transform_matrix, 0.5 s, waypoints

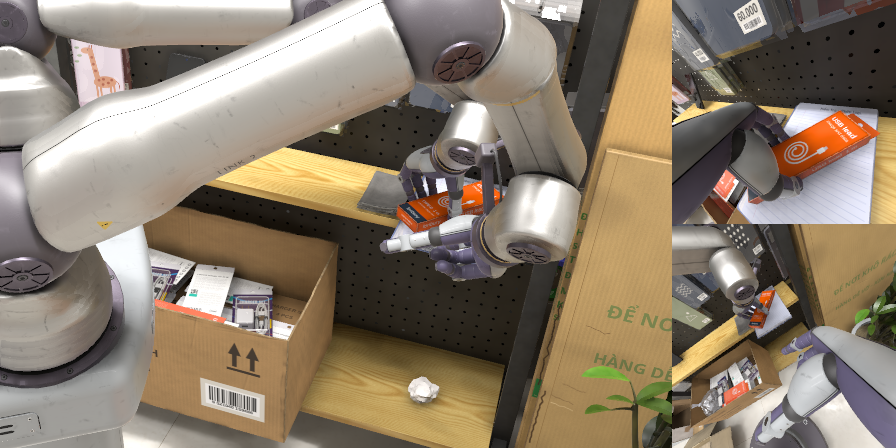R 475 -55 181, -57 60 -55, 81 31 -50, 71, tips 17 -12 136, 28 114 138, 5 37 99, -11 31 88. L 649 232 35, 21 4 -98, 18 -98 0, 54, tips 17 -15 137, 26 -86 138, 5 -86 138, -15 -85 134. Camera 71 -818 825, 29 76 -58, 95 -31 6
right matrix: 0.131 0.808 -0.574 0.475 0.734 0.311 0.604 -0.055 0.667 -0.500 -0.553 0.181; gripper: 0.071; thumb: 0.017 -0.012 0.136; index: 0.028 0.114 0.138; middle: 0.005 0.037 0.099; ring: -0.011 0.031 0.088
left matrix: 0.962 0.182 0.205 0.649 0.178 -0.983 0.039 0.232 0.209 -0.001 -0.978 0.035; gripper: 0.054; thumb: 0.017 -0.015 0.137; index: 0.026 -0.086 0.138; middle: 0.005 -0.086 0.138; ring: -0.015 -0.085 0.134

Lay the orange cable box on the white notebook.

right thumb: 0.016 -0.012 0.136; index: 0.028 0.113 0.138; ring: -0.011 0.030 0.089
left matrix: 0.961 0.182 0.206 0.649 0.178 -0.983 0.039 0.233 0.210 -0.001 -0.978 0.034; gripper: 0.056; thumb: 0.017 -0.014 0.137; index: 0.026 -0.087 0.138; middle: 0.005 -0.087 0.138; ring: -0.015 -0.086 0.134
